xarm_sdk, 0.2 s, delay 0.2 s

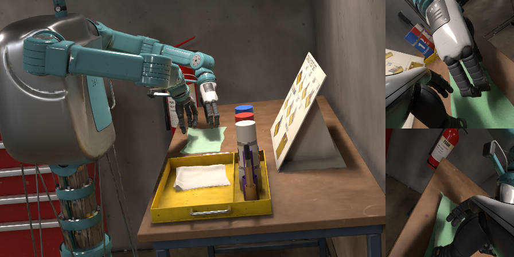R 376 170 58, 0 0 -100, 30 96 0, 55, tips 15 12 124, 21 82 125, 4 82 125. L 454 208 57, 0 0 -100, -28 96 0, 56, tips 15 -11 124, 21 -82 125, 4 -82 125. Base. Camera 604 -1795 595, -10 96 -27, 99 7 -12
right.set_servo_cartesian([375.7, 170.1, 58.4, 179.9, 0.2, 162.8])
right.set_gripper_position(490)
right.move_thumb(15.1, 11.5, 124.1)
right.move_index(20.9, 81.8, 125.3)
right.move_middle(4.3, 81.9, 125.1)
left.set_servo_cartesian([453.5, 208.5, 57.0, -179.8, -0.1, -163.8])
left.set_gripper_position(491)
left.move_thumb(14.9, -11.5, 124.0)
left.move_index(21.2, -81.9, 125.4)
left.move_middle(4.0, -82.1, 125.4)
base.move(0.0, 0.0, 0.0)

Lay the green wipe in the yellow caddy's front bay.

right.set_servo_cartesian([372.0, 189.1, 56.9, 180.1, -0.2, 177.5])
right.move_thumb(15.2, 11.5, 124.1)
right.move_index(20.9, 82.0, 125.3)
left.set_servo_cartesian([466.4, 190.7, 55.3, -179.8, -0.1, -179.0])
left.set_gripper_position(489)
left.move_index(21.1, -81.7, 125.4)
base.move(0.0, -0.2, 0.0)
